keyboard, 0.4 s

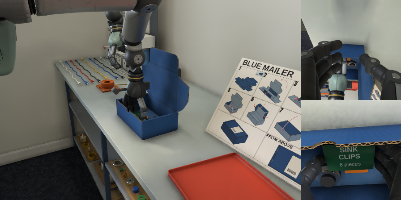R -55 433 883, 0 100 0, -50 0 87, 90, tips 0 -56 145, 23 52 147, 0 51 147, -23 51 147. L -128 284 1103, 15 94 -30, 89 0 46, 29, tips 0 24 145, 23 -23 146, 0 -23 147, -23 -23 146. Base. Camera 1265, 0 39 92, 100 0 0

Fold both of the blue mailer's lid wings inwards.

R> d6 r60 s8 q1 x9 thumb 0 8 0 index 0 -5 0 middle 0 -4 0 ring 0 -4 0
